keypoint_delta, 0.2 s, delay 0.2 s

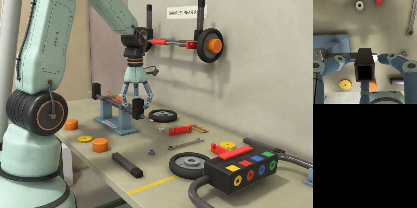R -68 282 1060, 4 100 3, 8 3 -100, 57, tips 0 -38 146, 32 18 146, -30 17 146. Base. Camera 422, 1 25 97, 100 -2 0

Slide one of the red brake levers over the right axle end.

R500488500500500504500500495t500501500i500500501m498501500 B500500500
